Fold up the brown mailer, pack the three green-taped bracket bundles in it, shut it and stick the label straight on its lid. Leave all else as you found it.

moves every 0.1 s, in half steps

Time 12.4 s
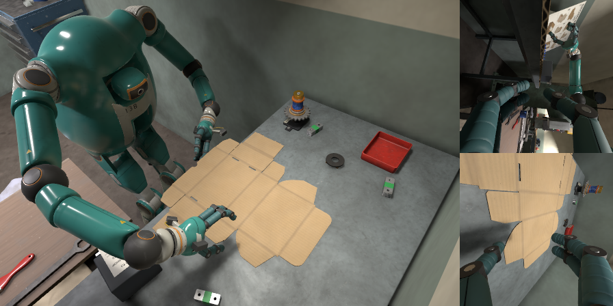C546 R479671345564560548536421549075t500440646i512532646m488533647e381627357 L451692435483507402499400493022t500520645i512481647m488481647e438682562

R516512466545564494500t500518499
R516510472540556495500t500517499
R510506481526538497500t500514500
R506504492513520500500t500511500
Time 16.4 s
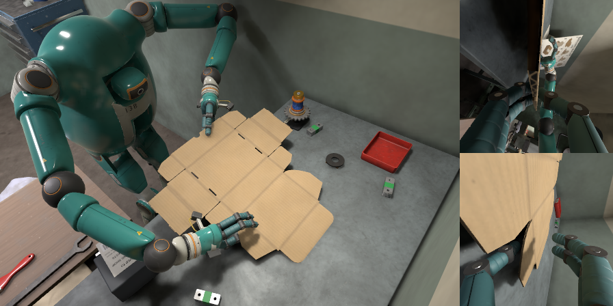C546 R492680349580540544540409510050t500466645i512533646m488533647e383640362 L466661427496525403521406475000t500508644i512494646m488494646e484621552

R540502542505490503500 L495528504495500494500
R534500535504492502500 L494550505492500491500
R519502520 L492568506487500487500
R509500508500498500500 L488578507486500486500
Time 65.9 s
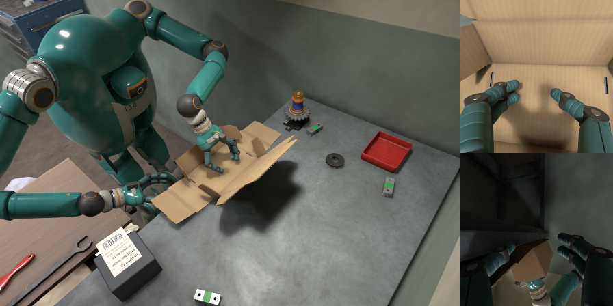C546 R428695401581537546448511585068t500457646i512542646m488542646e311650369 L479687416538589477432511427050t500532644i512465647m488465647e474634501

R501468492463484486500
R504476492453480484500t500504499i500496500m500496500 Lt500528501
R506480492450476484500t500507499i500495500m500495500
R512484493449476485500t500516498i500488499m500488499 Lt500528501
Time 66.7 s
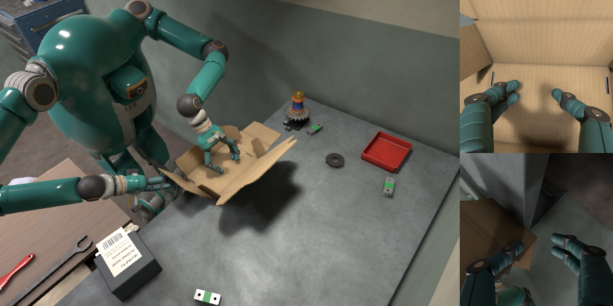C546 R433686400574553542434569530045t500470645i512532646m488532646e321633357 L479687416538589477432510427051t500533644i512465647m488465647e474634501

R538482505454472491500t500489502e547500485
R535484505460474492500t500490501
R523490502475484495500
R505494496487492497500
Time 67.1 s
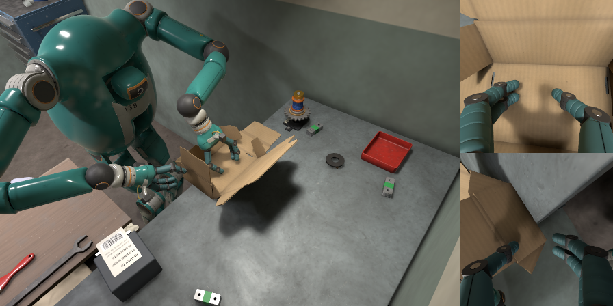C546 R439683401570559539435576501054t500463646i512534646m488534646e329633355 L479687416538589477432510427051t500533644i512465647m488465647e474635501

R483498488499498498500
R463502481509502498500
R452510480516502500500t500499500 L493528495
R452514480517500499500t500501500 L493520495
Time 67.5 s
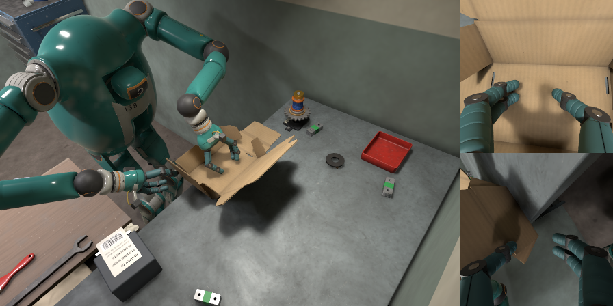C546 R430683398571556542436576506057t500460646i512534646m488534646e322626355 L479687416538589477432510427053t500535645i512465647m488465647e474635501

R453512490514496499500t500502500 L494504499
R460502505507490499500t500503500 L501484507506500501500t500522500
R481472518497486500500t500503500 L515460521504496505500t500512500
R506444526487484500500t500501500i500502500m500502500 L529438535500488510500t500490500
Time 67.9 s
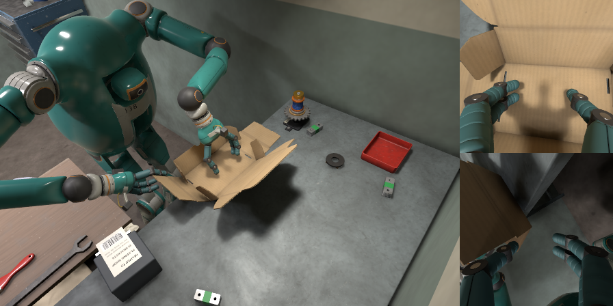C546 R424680399568555549436577503054t500463646i512534646m488534646e315624357 L480680419536591479434510426076t500558646i512465647m488465647e476632503

R533434527475484498500 L534442544498472523500t500481500
R549438522464484494500 L536454543495456532500t500481500e511494530
R559450511454486491500 L529466536495450538500t500489499
R561464504448490491500 L524474529495450538500
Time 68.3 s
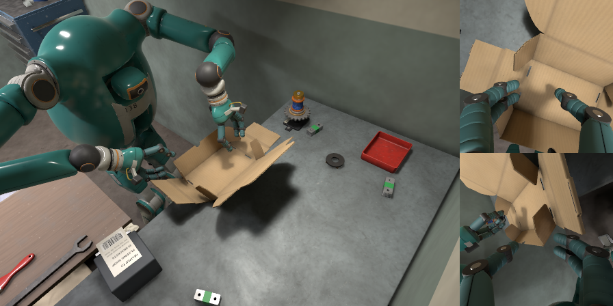C546 R433668403566563541440577477056t500463646i512535646m488536646e327614352 L486671427522596484456495410056t500538646i512465647m488465647e479629509

R568472504444490492500t500501499m500499500 L524476529495446538500t500498500
R578476506438490500500 L529474536496440542500t500499500
R583484509435492512500t500501500 L533480537496436545500
R581494514439496527500 L532492536494438544500e508498532
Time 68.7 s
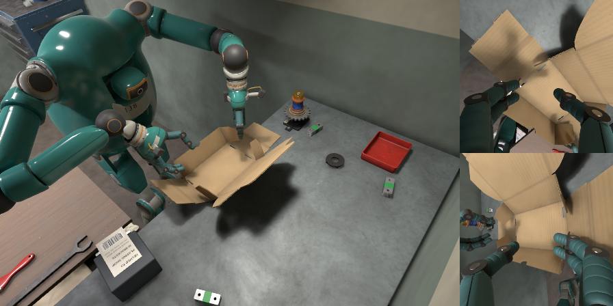C546 R452663404561579511442553439054t500464645i512535646m488535646e354625351 L493665435495599484508485402054t500536645i512465647m488465647e481629513

R576504517444498539500 L529504536494440544500e509502539
R576510520443500544500 L531508537494438544500e505516540
R575518521443502547500 L529514538494436546500
R563530520451502538500 L528512537494440544500
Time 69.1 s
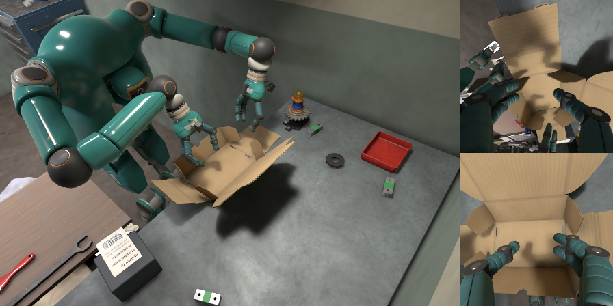C546 R466665407536591479433510427054t500464646i512535646m488535646e396622364 L498665442475593474551490415054t500536645i512465647m488465647e482631522

R544550516463502528500e594484573 L524512532496448537500
R522576505481500515500e546502543 L515508519498468523500
R508590501494500505500e514526520 L506504508498486510500
R502586499 L500502500500494503500
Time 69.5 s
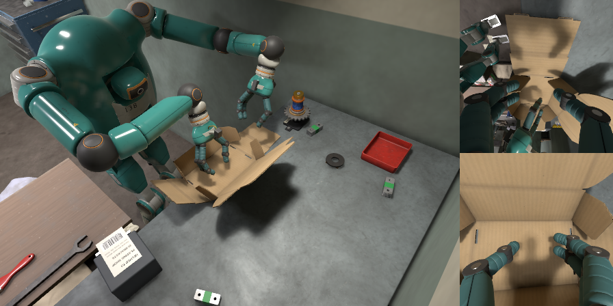C546 R472682409523590463433487427054t500464646i512535646m488535646e409622375 L501667447466587463573500432054t500536645i512465647m488465647e482635528

R500570500
R500546500 L500502500
R497532500
R495532497t500496501
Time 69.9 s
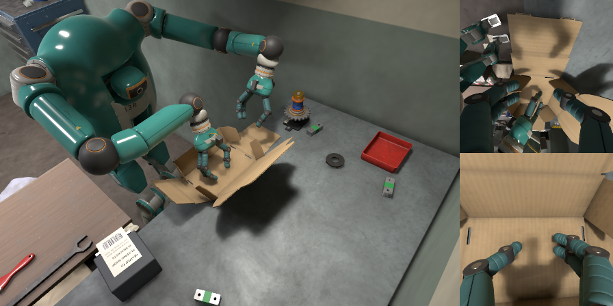C546 R473688409526589464432490427050t500468644i512535646m488535646e408627376 L501667447467587463574500432054t500536645i512465647m488465647e482635528

Rt500494502
R493530495t500493502
Rt500492503m500500501
Rt500491503
Rt500490503
Rt500489503
Rt500489503
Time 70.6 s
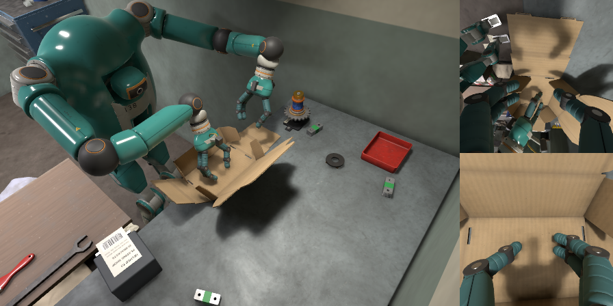C546 R473688409527589464432491427050t500468644i512535646m488535646e408627375 L501667447466587464574500432054t500536645i512465647m488465647e482636528

Rt500488503 L504496499
Rt500487503 L506494498
Rt500486503m500501501
Rt500486503
Rt500485503
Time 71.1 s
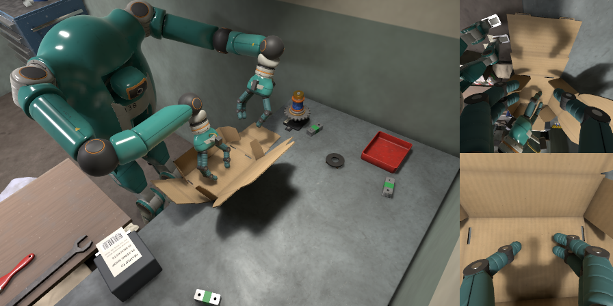C546 R473687409527589464432491427050t500467645i512535646m488534647e408627375 L501666447466587464574500432054t500536645i512465647m488465647e482635528

Rt500485503m500502501
Rt500484503 Lt500507500i500493500m500494500
Rm500503500 Lt500515500i500485500m500485500
Rt500483502 Lt500522500i500478500m500478500
Rt500482502m500503500 Lt500522500i500477500m500477500
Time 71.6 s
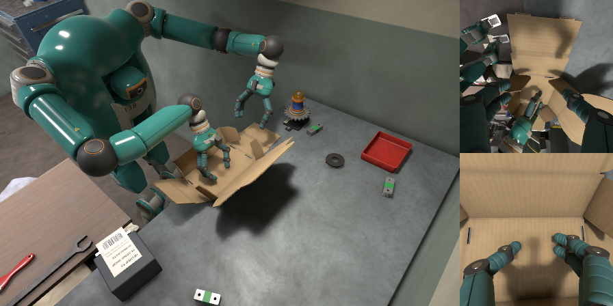C546 R473687409527589465432492427052t500467645i512535646m488536647e407627375 L501666447466587464574500432090t500554646i512447647m488447647e482635528

Lt500526499i500474499m500474499
Rt500482502 Lt500525495i500473494m500473494
Lt500525489i500473487m500473487
Lt500526483i500472483m500472483
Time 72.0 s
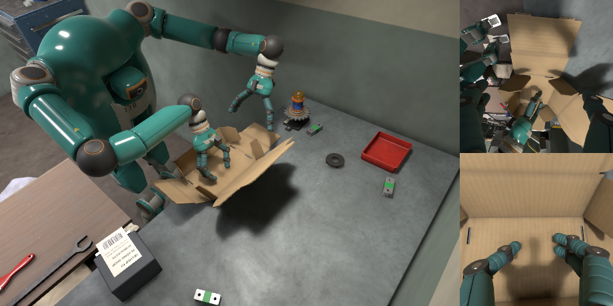C546 R473687409527589465432492427053t500466645i512535646m488536647e407627375 L501666447466587464574500432126t500586639i512415639m488415639e482635528

L504502499t500518486i500479487m500479487
Lt500512489i500488492m500488492
Rm500500499
hold
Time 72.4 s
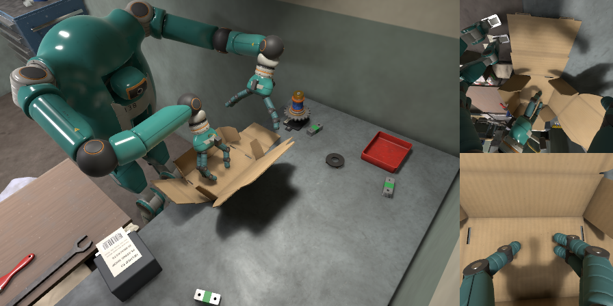C546 R473687409527589465432492427053t500466645i512535646m488536647e407627375 L501666447467587463574500432126t500601626i512398629m488398629e482635528

Rm500499500 L501512494497500503500
L495526488492502506500
L489544480489502512500
Rt500482501 L485556476484502516500
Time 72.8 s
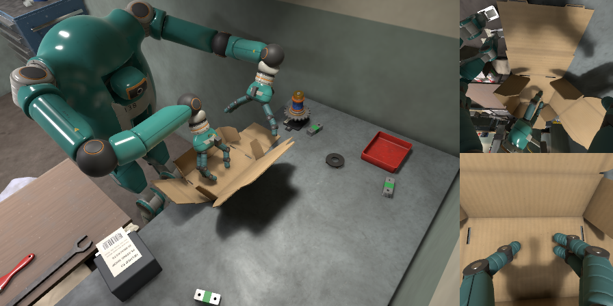C546 R472687409527589465432492427052t500466645i512535646m488535647e407627375 L499672444461582458573500431126t500601626i512398629m488398629e480639527

L484562474483502517500
L483562473483500517500
L481558471484500516500
Rt500483502 L479552471486502514500
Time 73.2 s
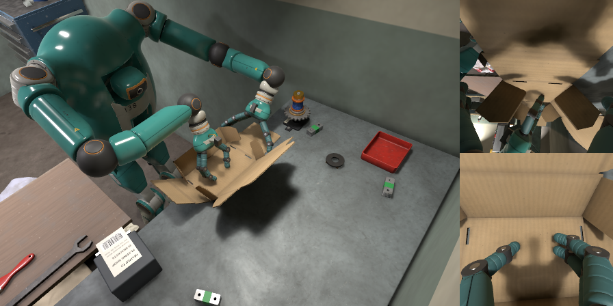C546 R472687409527589464432491427053t500465644i512535646m488535646e407627375 L494685438451571449572500431126t500601626i512398629m488398629e476648525

L476538468487502513500
L473524468489500512500t500499501i500502501m500502501
L481508474489500509500t500490509i500511507m500511507
L490500485491500508500t500488510i500513508m500508505
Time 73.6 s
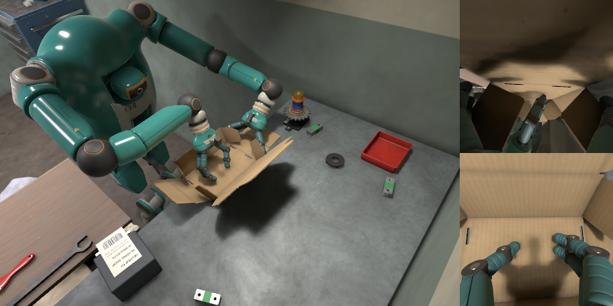C546 R472687409527589464432491427053t500465644i512535646m488535647e407627375 L489688433446563444572500430126t500600628i512402632m488401631e473652521

Rt500484502 L495494491494500508500t500501499i500513508m500498499
L498490494495500507500i500511507
L502488499494500505500i500512508
L504490502492500506500i500511507
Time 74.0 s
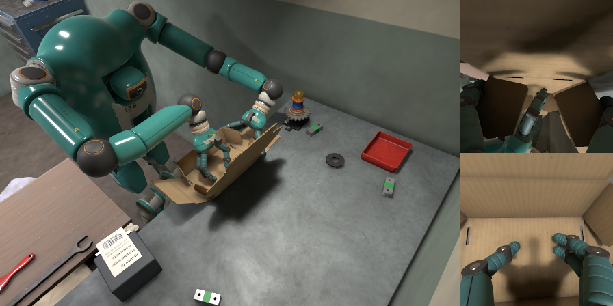C546 R472687409527589464432491427053t500465644i512535646m488535647e407627375 L488686432443557441572499430126t500600627i512418642m488399630e472653521

L507492502494500508500t500499501i500499499
L508490501495498507500t500491507i500505502m500506505
Rt500484503 L507490499495498507500t500484511i500512504m500512508
L506494501495500507500t500481511i500518506m500515509
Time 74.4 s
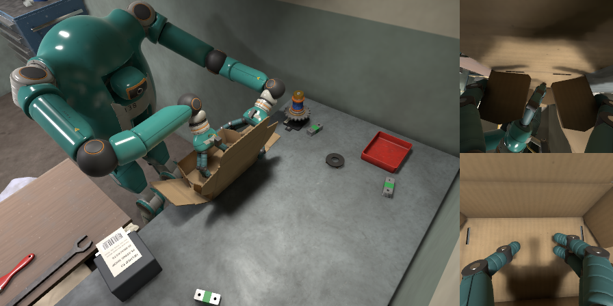C546 R473687409527589464432491427053t500466645i512535646m488535647e407627375 L489683433441551438572500431126t500591634i512422643m488407636e472654522

L503496500t500486507i500518506m500511507
Lt500482509i500525508m500518507
Lt500485508i500523507m500516506
Lt500487507i500524507m500513504
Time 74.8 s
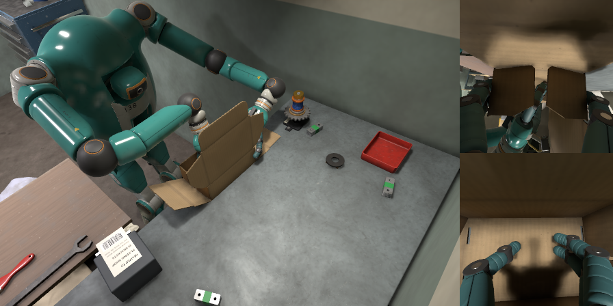C546 R473687409527589464432492427052t500466645i512535646m488535647e407627375 L489683433440550438572500431126t500580640i512428647m488425644e472654522

L503502495t500483508i500529505m500512505
Lt500482508i500532504m500511505
Lt500481508i500533503m500512505
Lt500483507i500526503m500510504
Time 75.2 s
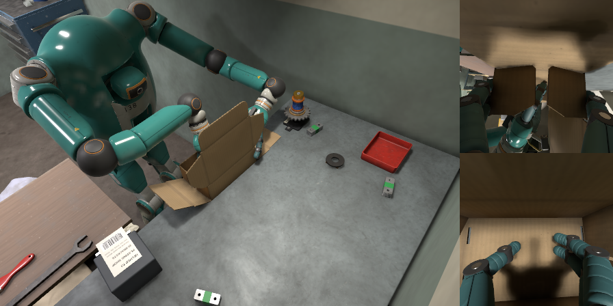C546 R473687409527589464432492427052t500466645i512535646m488535647e407627375 L489683433441550437573499431126t500582642i512430647m488429646e472654523

Rt500482501i500501500m500501500 Lt500488505i500521503m500506502
R492518496499502506500t500476500i500506500m500506500 Lt500492504i500516503m500501501
R484498490503506503500t500475500 Lt500494503i500513503m500499500
R481466490505508496500t500478500 Lt500495502i500511502m500497499
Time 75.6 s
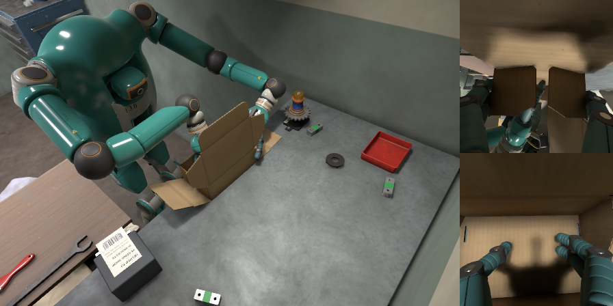C546 R471687408527590465431493428071t500451646i512539646m488539647e406627373 L489683433441550437573499431126t500583641i512429646m488427646e472654523

R481430487501510486500t500491499 Lt500496502i500509502m500496498
R488410495495508481500t500510500 Lt500496502i500508502m500495498
R498408501485504479500t500515500 Lt500497502i500507502
R511406504477502478500e520434509 Lt500498501i500503501m500499500
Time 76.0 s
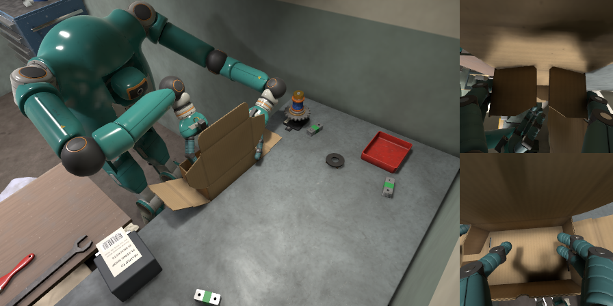C546 R469666406539582458427500432070t500454645i512541646m488541647e404619369 L489682432440550438572500431126t500584640i512430646m488422644e472653522

R518406503474502478500t500506500e527406517 Lt500492505m500502502
R527414498478500479500t500503500e521412519 Lm500503502
R535426489482500484500e513432515 Lt500493504i500503501m500504502
R542454473487500490500e503448510 Lt500492504i500506502m500502501
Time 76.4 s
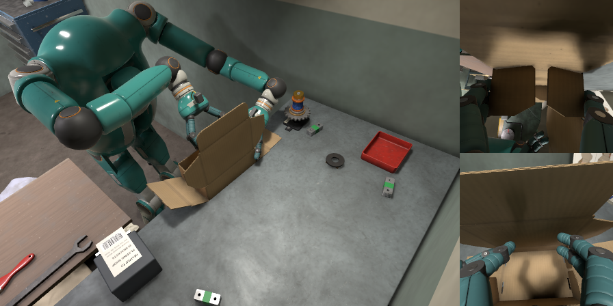C546 R476647405550568446426500432066t500458645i512541646m488541647e408601373 L489682432440550438572500431126t500582642i512427645m488423645e472653522

R549482459492500494500e497472503 Lt500485506i500513504m500508503
R550500454496500495500e496494498 Lt500477508i500519505m500514505
R544512459497500497500 Lt500473508i500523505m500517505
R528510471 Lt500475508m500514505
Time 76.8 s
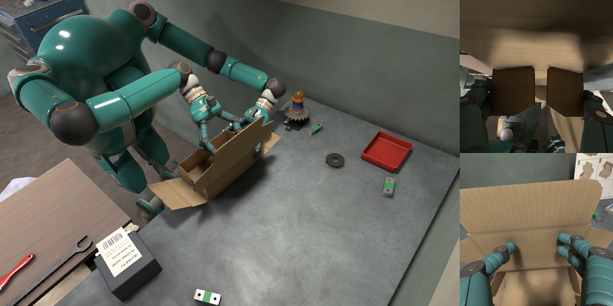C546 R486647396551565443426500433066t500458645i512541646m488541647e408598373 L489682432440550437573500431126t500580643i512428645m488426646e472653522

R510508487502500499500t500502500i500498501m500498500 Lt500477508i500522505m500512504
R479508497513502497500t500505500i500495500m500495500 Lt500479507i500520504m500510503
R448510499529504494500t500505500i500495500 Lt500480507i500518504m500509503
R422512500542506494500t500505500i500495500m500495500 Lt500481507i500517504m500508503
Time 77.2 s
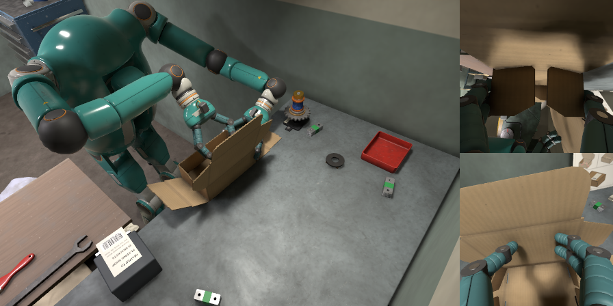C546 R481648395552569449425509435058t500462645i512537646m488537647e403599368 L489682432440550437572500431126t500581643i512428645m488426646e472653522

R404516504552508494500t500505500i500497500 Lt500482507i500516504m500506503
R397518504558508491500t500511498i500492499m500491499 Lt500483506i500515504
R396522503560506492500t500501500i500499500m500499500 Lt500484506
R399530503565500491500e336504446 Li500517504m500508503
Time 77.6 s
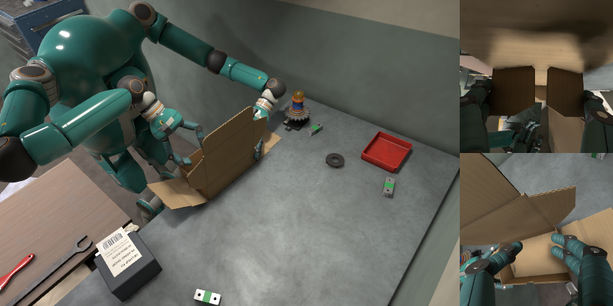C546 R458652397556581482424542451046t500468645i512532646m488532646e378602354 L489683432440550437572499431126t500580643i512428645m488425646e472653522

R406536505571492488500t500495501e313494462 Lt500479507i500520505m500512504
R416538505568488488500e321486484 Li500521505
R427534506558488489500e356476505
R435532507554488490500 Lt500480507i500520504m500510503
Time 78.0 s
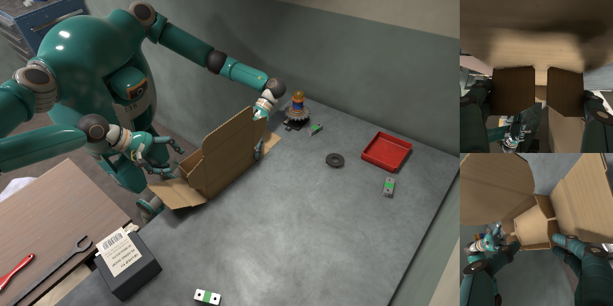C546 R442659398562576519431565468052t500465645i512533646m488534647e343599350 L489683432440550437572499431126t500580643i512428645m488426646e472654522

R447528502546492490500 Lt500481507i500518504m500508503
R461526496533498493500 Lt500482507i500517505m500507503
R468522495523500497500 Lt500483506i500516504
R470522499522500498500 Li500517504
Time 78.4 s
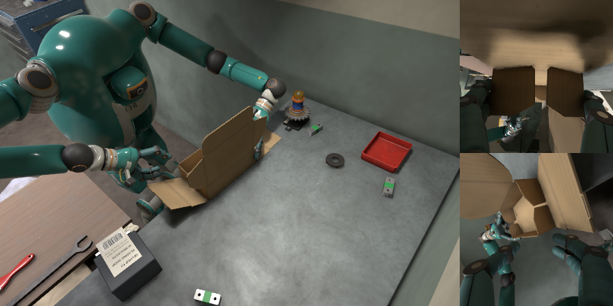C546 R431665399565564541435575486052t500465645i512533646m488534647e330595353 L489683432440550437572499431126t500580643i512428645m488425646e472653522

R470522499520500499500 Lt500484506m500507503
R469522497519502498500 Lt500485506i500515504
R465528495520504499500 Lt500484506i500517504
R462536492520508499500 Lt500481507i500520505m500510504
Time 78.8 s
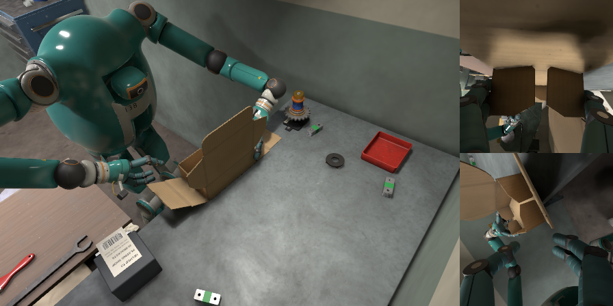C546 R425670398567558547436576497052t500465645i512533646m488534647e324596355 L489683433440550437572499431126t500581643i512428645m488425646e472653522

R460540489520510499500 Lt500478508i500522505m500512504
R460548486518512500500
R465560482520516502500
R472560482517516502500 Lt500479507i500520504m500509503
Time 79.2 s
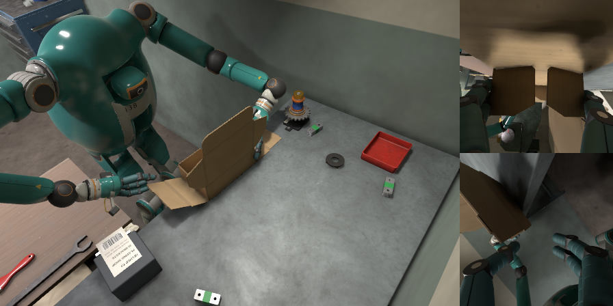C546 R415682394572550548436575517052t500465645i512533646m488534647e318603356 L489683433440550437572499431126t500581643i512428646m488426646e472653522

R480546488511512501500 Lt500480507i500518504m500508503
R489528493506508501500 Lt500482507m500507503
Li500517505
Lt500483506i500517504
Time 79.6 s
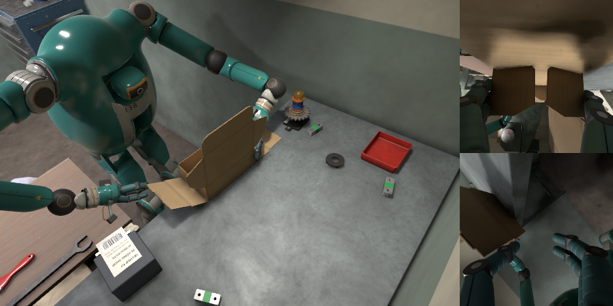C546 R413687393574549547437574523052t500465645i512533646m488534647e315609357 L489683433440550437572499431126t500581643i512428646m488425646e472653522

R500500500 Li500518504
Lt500481507i500521505m500510504
Lt500478508i500523505m500512504
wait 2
Lt500479507i500520504m500509503
R497500500 Lt500480507i500519504m500508503
Lt500482507m500507503
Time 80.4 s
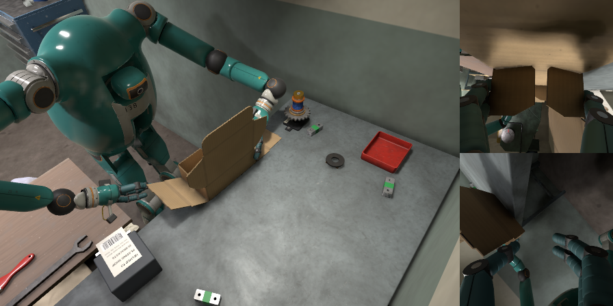C546 R413687393574549547437574522052t500465645i512533646m488534647e315609357 L489683433440550437572499431126t500580643i512428645m488426646e472653522

R500500500 Li500518504
Lt500483506m500507502
Lt500483506
Lt500484506m500506502
R500500500e487514503 Li500517504
Re481524508 Lt500485506
